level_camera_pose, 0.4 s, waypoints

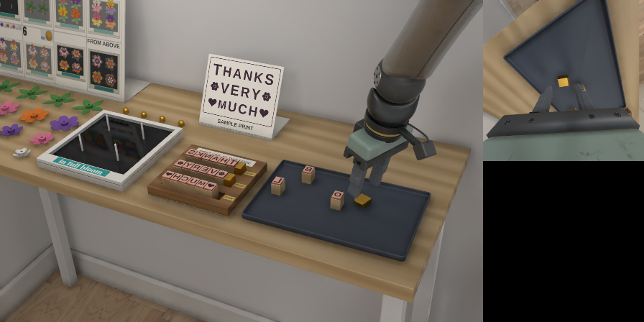R 189 656 921, -15 98 15, -77 -2 -63, 44. Base. Camera 705, -2 55 84, 100 4 0
R547664480485598515423498437044 B500500500

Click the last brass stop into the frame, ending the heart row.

R549664481496600495405495469044
